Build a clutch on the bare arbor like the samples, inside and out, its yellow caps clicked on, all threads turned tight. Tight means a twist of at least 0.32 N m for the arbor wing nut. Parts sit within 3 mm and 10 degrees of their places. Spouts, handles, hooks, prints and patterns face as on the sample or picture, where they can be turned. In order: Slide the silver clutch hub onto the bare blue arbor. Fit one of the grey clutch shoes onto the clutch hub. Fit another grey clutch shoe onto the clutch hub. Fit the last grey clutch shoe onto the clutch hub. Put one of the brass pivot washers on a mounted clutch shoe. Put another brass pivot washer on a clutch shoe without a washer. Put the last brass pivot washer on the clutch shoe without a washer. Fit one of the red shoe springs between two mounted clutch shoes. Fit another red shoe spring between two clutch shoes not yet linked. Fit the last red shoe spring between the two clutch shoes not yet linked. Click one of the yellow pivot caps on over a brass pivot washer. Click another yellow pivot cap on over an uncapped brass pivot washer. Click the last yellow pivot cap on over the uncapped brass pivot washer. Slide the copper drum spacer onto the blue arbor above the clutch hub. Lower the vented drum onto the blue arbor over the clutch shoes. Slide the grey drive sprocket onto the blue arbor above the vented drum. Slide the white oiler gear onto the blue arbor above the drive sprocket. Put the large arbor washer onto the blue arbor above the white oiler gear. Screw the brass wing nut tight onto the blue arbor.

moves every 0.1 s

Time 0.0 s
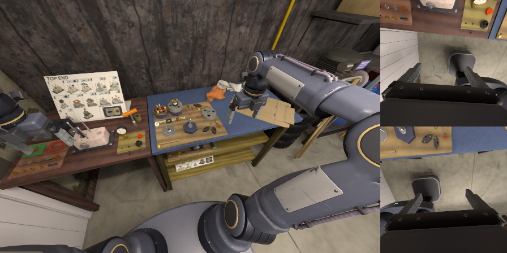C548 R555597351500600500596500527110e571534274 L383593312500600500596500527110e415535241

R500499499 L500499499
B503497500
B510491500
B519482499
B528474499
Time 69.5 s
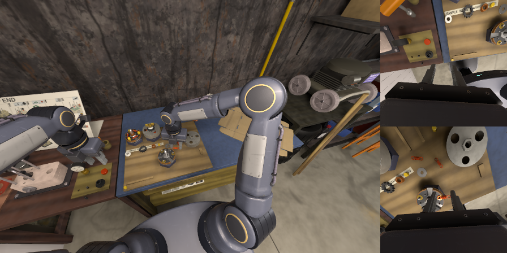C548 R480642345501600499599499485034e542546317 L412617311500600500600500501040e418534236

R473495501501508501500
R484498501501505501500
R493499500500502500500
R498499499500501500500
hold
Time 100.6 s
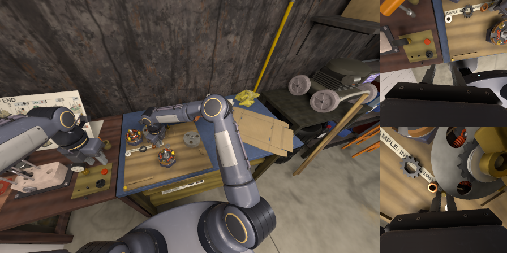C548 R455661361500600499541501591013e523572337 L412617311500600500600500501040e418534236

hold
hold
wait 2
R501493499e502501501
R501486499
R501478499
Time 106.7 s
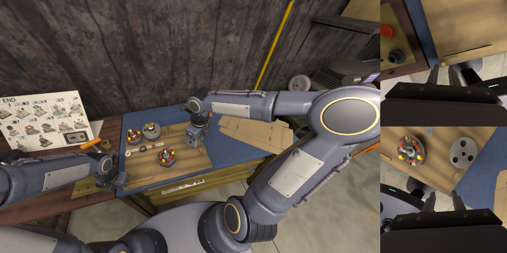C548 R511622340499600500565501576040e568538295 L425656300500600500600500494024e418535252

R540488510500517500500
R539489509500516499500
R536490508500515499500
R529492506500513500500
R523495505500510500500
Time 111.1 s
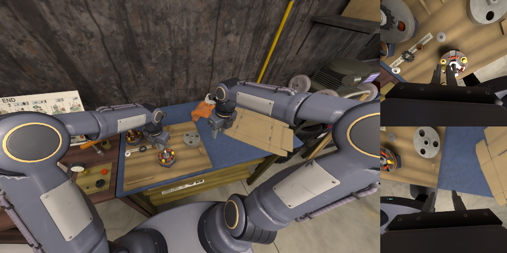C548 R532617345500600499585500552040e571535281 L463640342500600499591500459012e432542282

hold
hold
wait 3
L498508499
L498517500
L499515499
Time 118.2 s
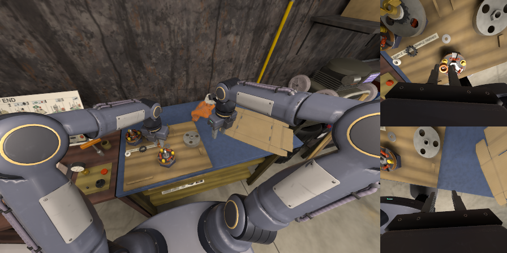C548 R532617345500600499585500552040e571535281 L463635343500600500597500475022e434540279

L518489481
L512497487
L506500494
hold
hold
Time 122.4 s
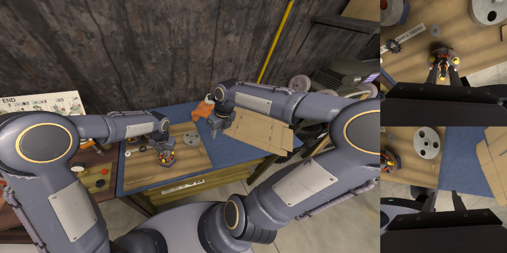C548 R531618346500600499586500551040e571536284 L469645337500600499597500476027e437541282

R477523518501504500500 L496474497
R472528522500505500500 L489470494500498500500
R470530524500505500500 L476471489500496500500
R469531524501505501500 L465473483500495500513
R468532524501505501500 L459477480500495500500
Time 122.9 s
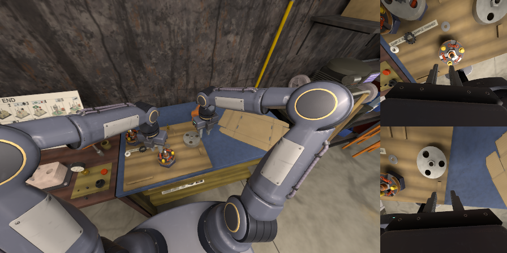C548 R516634358500600499590500544034e566544307 L460630333500600500598500480027e430536269

R470531523501505500500 L457481479500495500500
R474527521501504500500 L457484479500495500500
R479522517501503500500 L458486479500494500500
R486516511500502500500 L457487479500494500500
R491510506 L456488479499494501500
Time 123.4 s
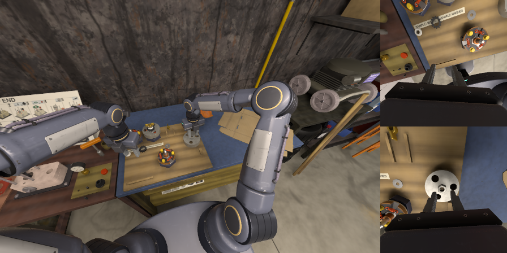C548 R503648369501600499593500537034e556553323 L436622322501600500600499491040e421534250

R497504503501501501500 L456489478499494501500
L459490480500495500500
L464492482500496500500
L471494486500496501500
L479496490500497501500
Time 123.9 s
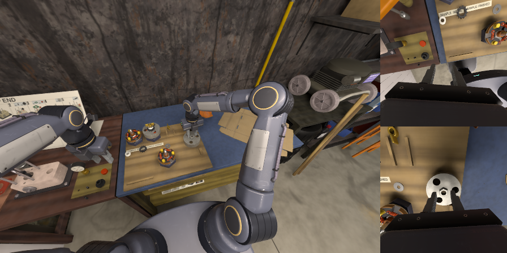C548 R503649370500600500593500536034e556554325 L415617312500600500600500500040e418534237

L487498493500498500500
L495499497
hold
hold
hold
hold
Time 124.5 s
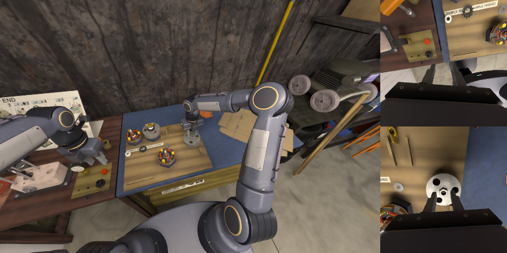C548 R503649370500600500593500536034e556554324 L412617310500600500600500501040e418534236

R501504498
R501509498500499500500
R500510499
R500508499
R500505499
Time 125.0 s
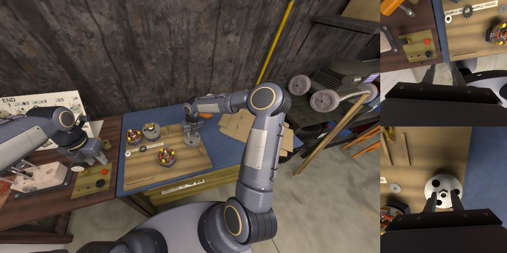C548 R503653370500600500593500537034e555555326 L412617310500600500600500501040e418534236

R500503499
hold
hold
R501499499500500500483
hold
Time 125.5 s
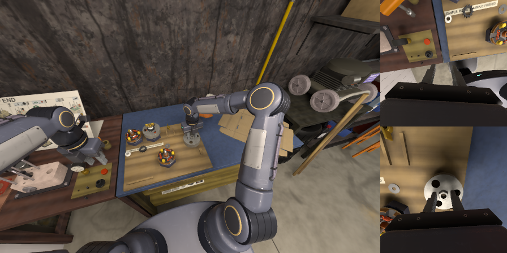C548 R503654370500600500593500537034e555556326 L412617310500600500600500501040e418534236

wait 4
R500500500500500500494
hold
L500500499
hold
hold
R500494499
R500487498
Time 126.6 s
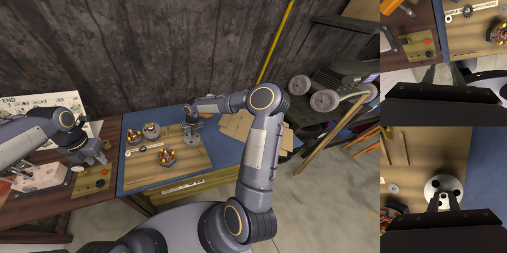C548 R503653370500600500593500537023e555555326 L412617310500600500600500501040e418534236

R496477495500497500500
R492468491500493500500
R485466485501487500500e501491490
R479469479500483500500
R477473476500481500500
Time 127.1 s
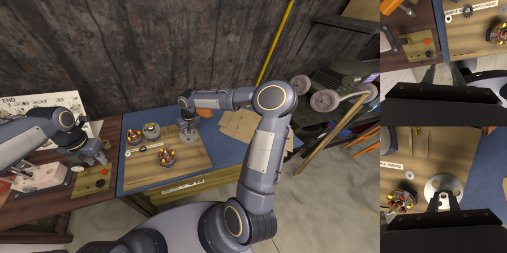C548 R497639364500600500585500553023e555551321 L412617310500600500600500501040e418534236

R476475476500481500500
R477478476500481500500
R477481477500481500500
R477483476500481500500
R476484476500481500500
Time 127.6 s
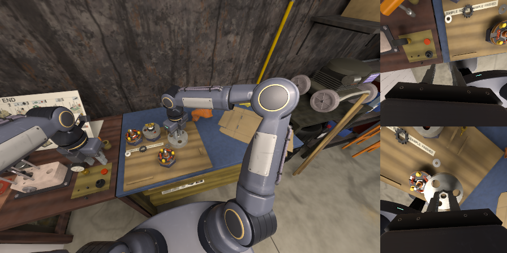C548 R483628351500600500560500580023e551548318 L412617310500600500600500501040e418534236

R477487477500481500500
R477489476500481501500
R480493478500483501500
R482497480500484500500
R487502486500489500500
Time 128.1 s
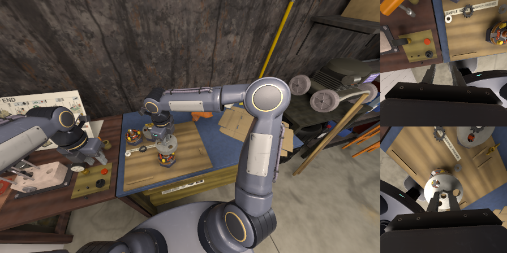C548 R472624339500600500530500595023e545547319 L412617310500600500600500501040e418534236

R493506492500494500500
R498504496500497500500 L501499499
R500501498
hold
hold
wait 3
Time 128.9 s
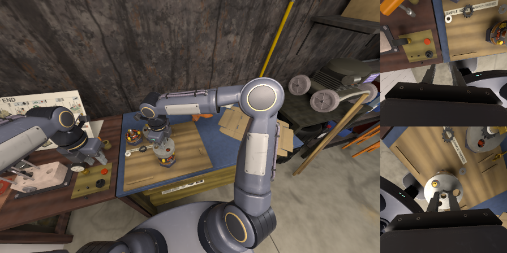C548 R470626337500600500524500597023e544548320 L412617310500600500600500501040e418534236

R501505500
R501513500e500506508
R502516499e499507509
R501516498e498505506
R501515499
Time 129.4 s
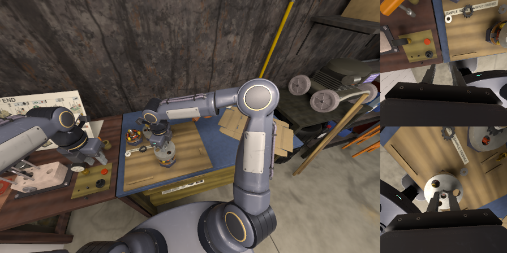C548 R470632337500600500524500597023e543551322 L412617310500600500600500501040e418534236

R501514499
R501510499
R501507499
R501507499
R501508499
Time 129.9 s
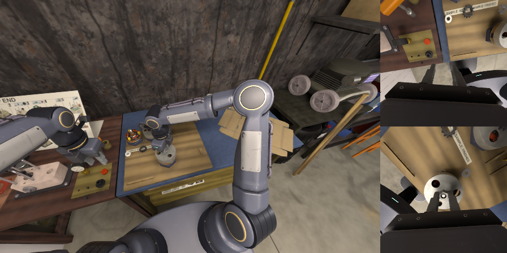C548 R470639337500600500524500597023e542552324 L412617310500600500600500501040e418534236

R500510499
R501509499
R501505499
R501502500
hold
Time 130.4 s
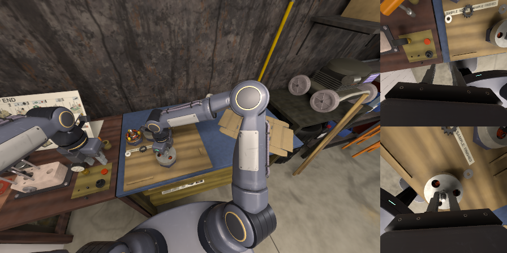C548 R470644337500600500524500597023e541554326 L412617310500600500600500501040e418534236

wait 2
R500499499500500500510
R500499499500500500504
R501495499 L503503503500499500500
R501488499 L506509510500498500500
R506480500500501500500 L510516519500496500500
